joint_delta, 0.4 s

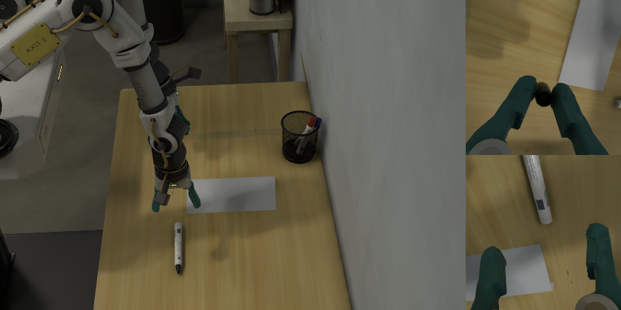R joints -18 51 -10 115 26 15 73, 401 -134 84, 1 -2 -100, -100 -5 -1, 72. L joints 1 46 9 130 -15 -22 23, 417 92 113, 42 -23 -88, 0 -97 26, 13. Torso joints 577. Camera 501 -1191 1175, 2 74 -67, 100 -4 -2

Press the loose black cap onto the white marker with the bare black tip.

R515500510498509504502500 L500500500500500500500487
